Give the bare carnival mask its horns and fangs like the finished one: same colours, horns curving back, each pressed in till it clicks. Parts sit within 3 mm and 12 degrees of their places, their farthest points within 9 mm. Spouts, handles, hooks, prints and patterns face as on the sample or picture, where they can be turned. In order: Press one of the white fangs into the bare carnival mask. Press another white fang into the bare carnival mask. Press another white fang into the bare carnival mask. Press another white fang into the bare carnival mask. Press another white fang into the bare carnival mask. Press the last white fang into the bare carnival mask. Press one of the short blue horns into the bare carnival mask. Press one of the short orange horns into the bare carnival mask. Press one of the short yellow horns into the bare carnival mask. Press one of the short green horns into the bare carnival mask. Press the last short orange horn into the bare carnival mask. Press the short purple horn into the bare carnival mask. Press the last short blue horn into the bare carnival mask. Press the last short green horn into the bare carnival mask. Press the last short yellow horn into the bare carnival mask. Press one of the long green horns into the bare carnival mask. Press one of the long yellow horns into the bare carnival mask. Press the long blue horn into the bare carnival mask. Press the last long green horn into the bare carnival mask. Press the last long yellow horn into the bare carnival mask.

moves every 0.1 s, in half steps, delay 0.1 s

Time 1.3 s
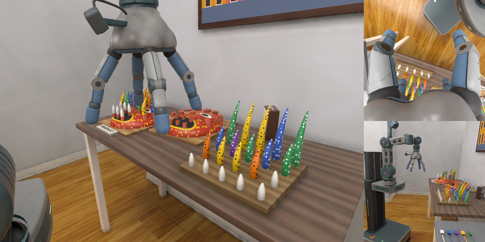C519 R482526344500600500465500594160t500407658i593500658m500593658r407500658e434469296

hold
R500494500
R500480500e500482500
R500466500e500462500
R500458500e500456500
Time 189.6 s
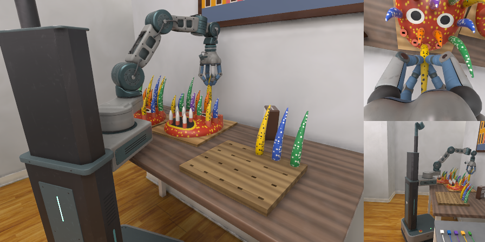C519 R534545544500600500481500598014t500485656i516500657m500518657r483500656e475474505

R457508536497500505500
R476516521e492512516
R489514508499500502500
R496506503
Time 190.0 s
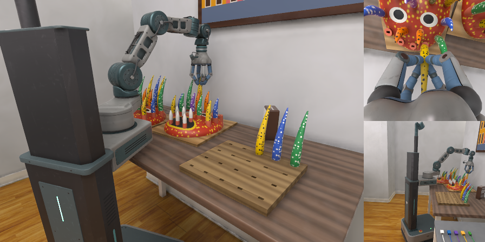C519 R524547553497600498481501598014t500485656i516500657m500518657r483500656e471475509

hold
hold
hold
Rt500519489i469501479m500468478r530501480
R500500500
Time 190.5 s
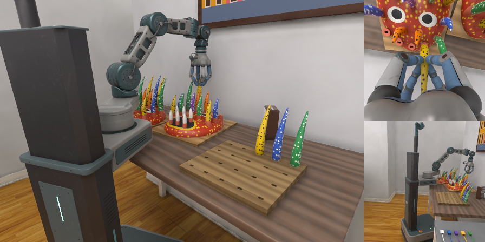C519 R524548553497600498481502598014t500485656i516500657m500518657r483500656e470476509

hold
hold
R500508500
R501516498502500501500i469501479r530501480
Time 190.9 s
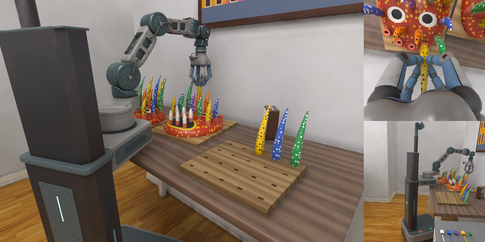C519 R524548553497600498481501598014t500485656i516500657m500518656r483500656e470476509

R501520498i469501479r530501480
R501520498i469501479r530501480
R501518498i469501479r530501480
R501514498i469501479r530501480
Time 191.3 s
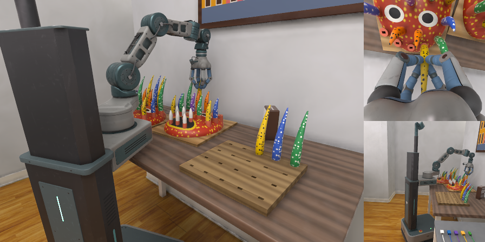C519 R524552553496600499481501598014t500485656i516500657m500518656r483500656e471476509

R500512500i469501479r530501480
R500512500i469501479r530501480
R500514500i469501479r530501480
R500514500i469501479r530501480
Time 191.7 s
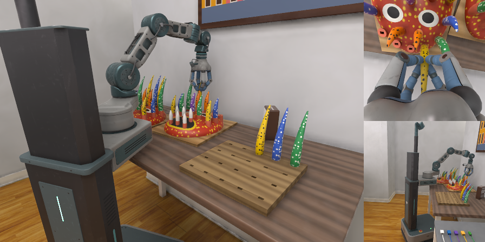C519 R524555553496600499481501598014t500485656i516500657m500518656r483500656e471477509

R500514500i469502479r530502480
R500514500i469502479r530502480
R498516499i469502479r530502480
R498520499499500502500i469502479r530502480
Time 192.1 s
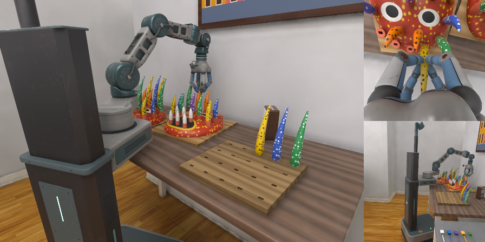C519 R524557553497600499481500598014t500485656i516500657m500518656r483500656e471477510

Ri469502479r530502480
R500518500t500520488m500469480
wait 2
R500508500
R498500499
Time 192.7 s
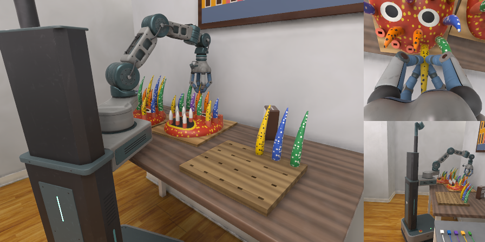C519 R524557553496600499481500598014t500485656i516500657m500518656r483500656e472478510

R498498499
Rt500515491i476500485m500476486r523500486
Rt500505497i491500496m500491496r508500496
R500500500t500499500i501500500m500501500r499500500
Rt500497500i503500500m500503500r497500500
R500494500t500495500i505500500m500505500r496500500
R504476504502500496500t500492500i508500500m500507500r493500500
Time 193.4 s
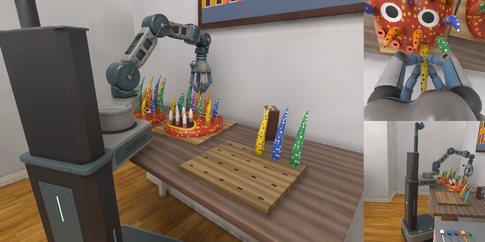C519 R524557553496600499481501598019t500482656i518500657m500520657r480500657e472477510

R510452512504500493500t500493501r493500500
R514426516502500492500m500503500r497500501
R520410519
R520412517500502500500
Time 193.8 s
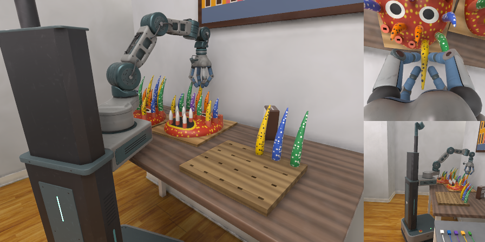C519 R526547555500600500481500598033t500475657i526500657m500527657r474500657e471476509

R523424507
R526450480500502500500
R532478449500502500500
R537496422500504500500e505490469
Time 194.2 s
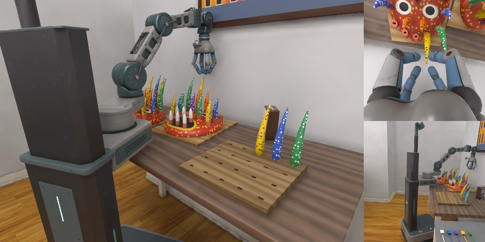C519 R531531556500600500482500598033t500474657i526500657m500527657r474500658e476476509

R541508406e501494467
R542512400500504500500e503494463
R543512398500504500500
R544512399500504500500
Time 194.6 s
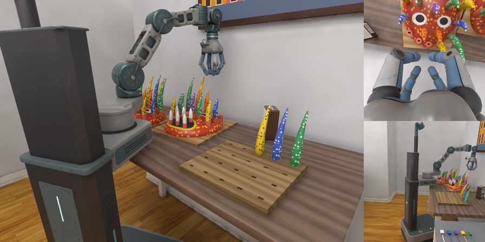C519 R539532537500600500484500599033t500474657i526500657m500527657r474500658e477474502

R544512401500506500500
R541512402
R542512400499504502500
R544512401498506499500
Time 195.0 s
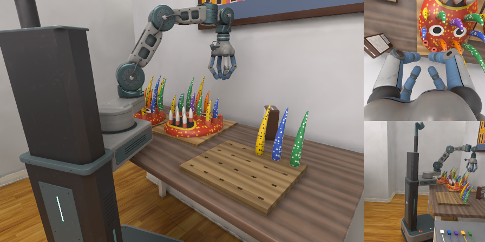C519 R549535515500600501488499599033t500474657i526500657m500527657r474500658e480472493

R544512401498506499500
R542510400500506500500
R544512401500506500500
R544512401
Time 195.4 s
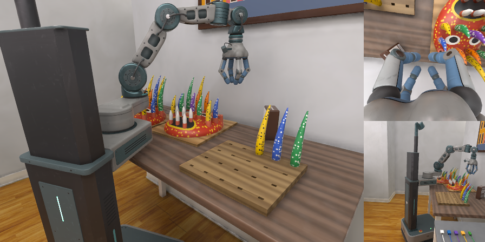C519 R558537494500600500492500600033t500474657i526500657m500527657r474500658e487473485

R543512403498504499500
R542512400500506500500
R542512400500504500500
R544512401500504500500
